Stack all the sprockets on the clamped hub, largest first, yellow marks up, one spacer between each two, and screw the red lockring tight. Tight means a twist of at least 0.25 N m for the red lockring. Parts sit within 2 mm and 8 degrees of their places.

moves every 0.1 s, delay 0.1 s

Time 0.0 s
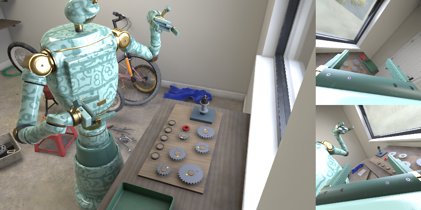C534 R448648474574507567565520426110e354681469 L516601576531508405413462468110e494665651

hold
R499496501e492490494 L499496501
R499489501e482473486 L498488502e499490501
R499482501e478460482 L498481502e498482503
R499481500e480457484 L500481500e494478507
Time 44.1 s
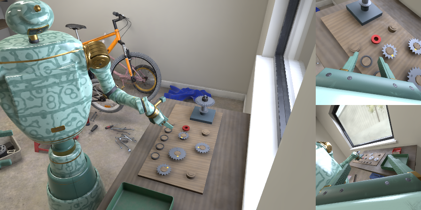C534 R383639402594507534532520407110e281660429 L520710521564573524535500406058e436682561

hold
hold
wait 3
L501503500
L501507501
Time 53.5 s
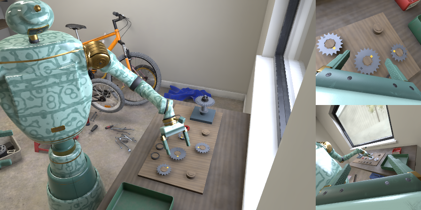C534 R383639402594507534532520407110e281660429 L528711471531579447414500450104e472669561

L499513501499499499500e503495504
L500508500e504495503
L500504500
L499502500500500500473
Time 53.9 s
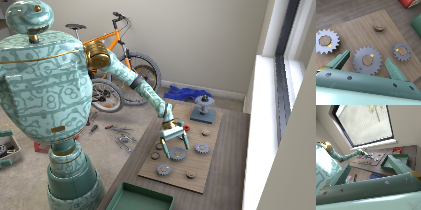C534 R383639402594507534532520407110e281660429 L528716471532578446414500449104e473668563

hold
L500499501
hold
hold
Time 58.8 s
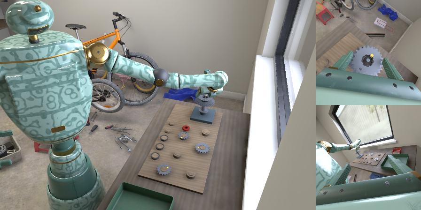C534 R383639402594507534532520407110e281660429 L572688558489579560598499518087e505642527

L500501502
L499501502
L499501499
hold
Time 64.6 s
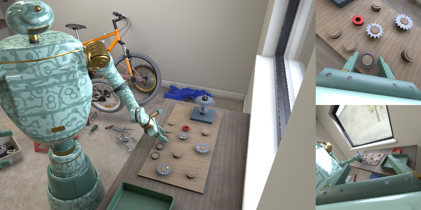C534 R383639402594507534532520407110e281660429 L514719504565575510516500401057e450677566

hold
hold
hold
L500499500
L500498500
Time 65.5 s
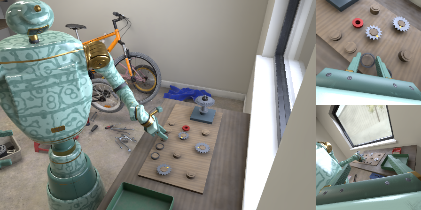C534 R383639402594507534532520407110e281660429 L514714504566575510515500401043e450677566

L523468519500498500500
L538472534500497500500
L545475542500497500500
L546475543500498499500
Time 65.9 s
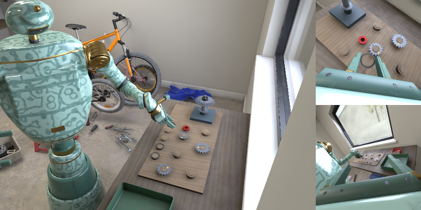C534 R383639402594507534532520407110e281660429 L525701514565575511518500402043e453674568

L546475543500498499500
L546475542500498499500
L546476542500498500500
L546476543500497500500
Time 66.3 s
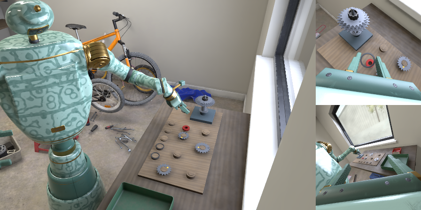C534 R383639402594507534532520407110e281660429 L548690533565575513520500402043e463661578

L545476543e517483505
L544478542500498499500e517485502
L542485540500498499500e518486500
L537493535501498499500
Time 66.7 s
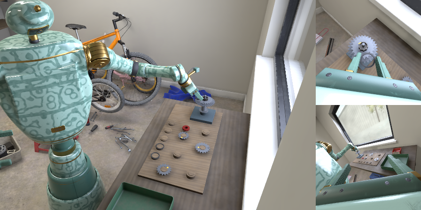C534 R383639402594507534532520407110e281660429 L565682548564575515523499403043e469656579

L524504523
L511512511
L503513504
L500510502
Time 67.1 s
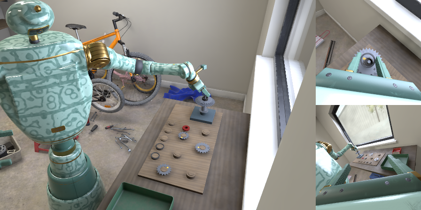C534 R383639402594507534532520407110e281661429 L575684556565574516524500403043e474653579

L499506500
L499504500
hold
hold
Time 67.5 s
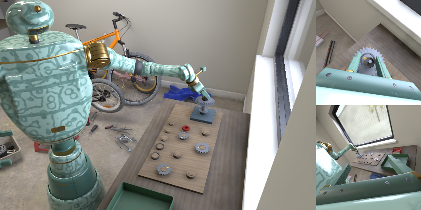C534 R383639402594507534532520407110e281661429 L574686557565574517524500403043e473653578

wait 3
L500500499
L499500497500500501500
L499500496501500502500
L499500496501500502500
L499500497
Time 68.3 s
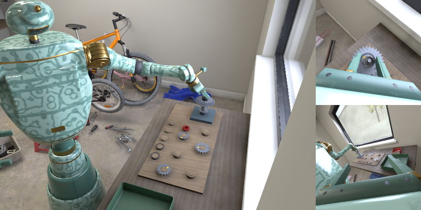C534 R383639402594507534532520407110e281661429 L574686556564575517524501403043e474653578

L499501498500500501500
L499502499
L500503500
L500504501
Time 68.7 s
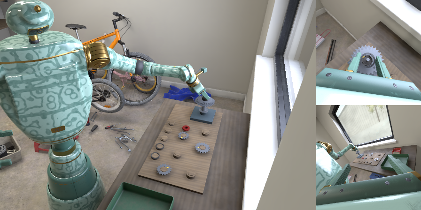C534 R383639402594507534532520407110e281661429 L574687555563576517524502403043e475653578

L500504501
L499505500
L499506500
L500505500
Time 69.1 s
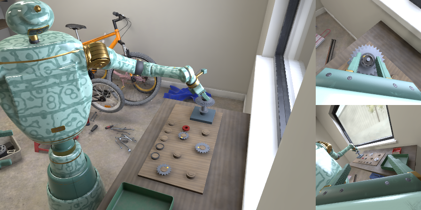C534 R383639402594507534532520407110e281661429 L574689555563576517524502403043e474654577

hold
hold
L500500500500500500510
L500500500500500500509
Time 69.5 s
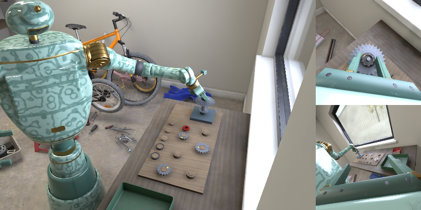C534 R383639402594507534532520407110e281661429 L574690555563576517524502403043e474654577

hold
L497497500
L493492499
L487486491500499501500
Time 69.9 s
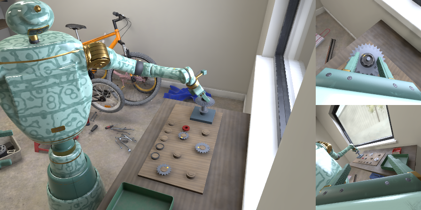C534 R383639402594507534532520407110e281661429 L574690555563576517524502403052e474654578

L482482480500496502540
L483489469498488505500
L489502459496478509500e532503469
L494511454495472511500
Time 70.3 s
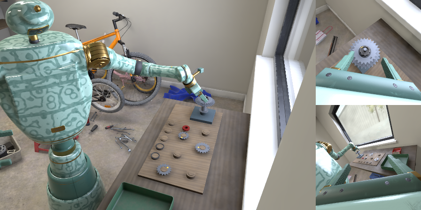C534 R383639402594507534532519407110e281661429 L567684547559578521532501405092e475654576

L497512453494470511500
L496512454492469510500
L495511455491469509500
L495512454490470507500
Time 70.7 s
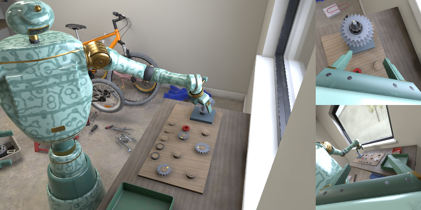C534 R384639402594507534532520407110e281660429 L564690528533589532568501427092e491653557

L496513454488470506500e516501453
L496514453487470505500e510504454
L495514452487470503500e507504457
L495514453487470501500
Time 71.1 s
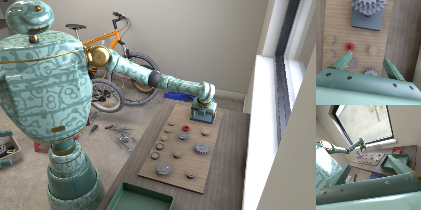C534 R384639402594507534532520407110e281660429 L562696509509596527593501464092e499652537

L495515454486470500500
L496518458487471499500
L497522463488473498500
L497522473491480498500
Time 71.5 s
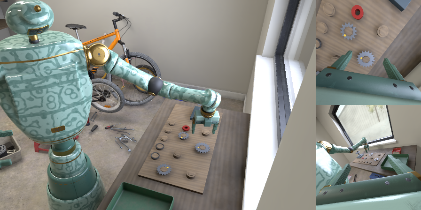C534 R383639402594507534532520407110e281660429 L560703488499600507599500512092e499655522

L498519486495490498500
L499513495498496498500
L500508499499499499500
hold
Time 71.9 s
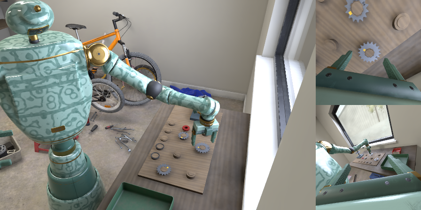C534 R383639402594507534532520407110e281660429 L559710482500600501596500526092e497656520

hold
hold
L500500501
hold
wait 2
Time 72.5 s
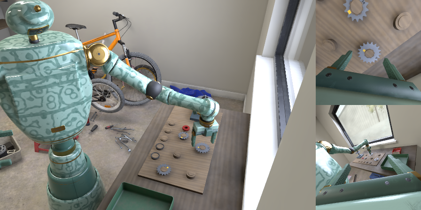C534 R383639402594507534532520407110e281660429 L559711483500600500597500526092e497657520

L500502500
L501507501499499499500
L501513501
L501516502499499499500
L501514501
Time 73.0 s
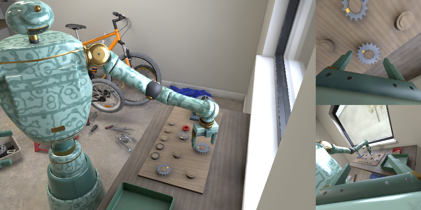C534 R383639402594507534532520407110e281660429 L560715483501600499596499527092e497657520

L500509501
L500504500
L500501500500500500473
L500500500
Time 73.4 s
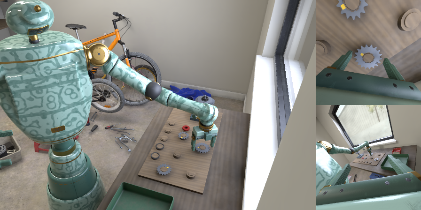C534 R383639402594507534532520407110e281660429 L560719483501600499596499527092e497658520

hold
hold
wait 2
L499498500
L500493500
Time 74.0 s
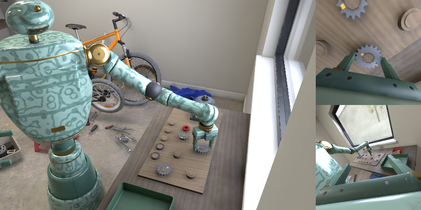C534 R383639402594507534532520407110e281660429 L560719483501600499596499527075e497658520

L500485501500502499500
L501475507499509500500
L503468516499517501500
L505469529500526501500
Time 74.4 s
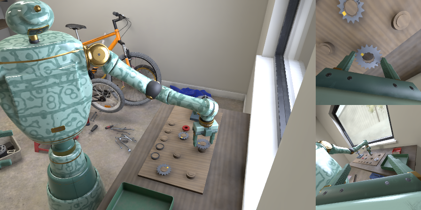C534 R383639402594507534532520407110e281660429 L561709486502600498599499515075e498657525

L506474540500532501500
L507477546499534501500
L507477547499534501500
L507478547500534501500e501489526
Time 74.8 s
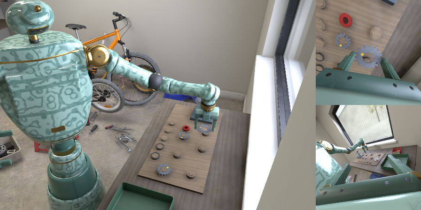C534 R383639402594507534532520407110e281660429 L564699504500600498594499467075e499652539

L507478546500533501500
L507478546500534500500
L507479546500534500500
L506479546500534500500
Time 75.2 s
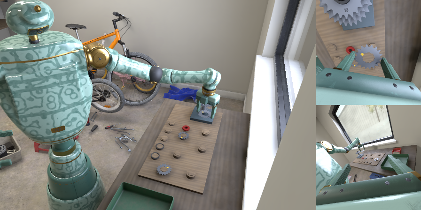C534 R383639402594507534532520407110e281660429 L567690523500600498567499426075e499647548

L506479546500534500500
L507482547500534500500
L507485547500533500500
L505492544500529500500
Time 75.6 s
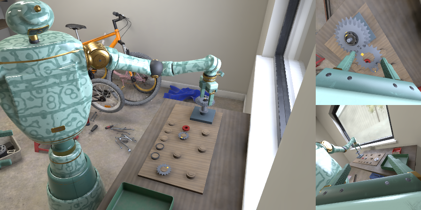C534 R383639402594507534532520407110e281660429 L570683540500600498529499404075e500643553

L504499537501523500500
L503507524501515500500
L502511512501507500500
L501511504
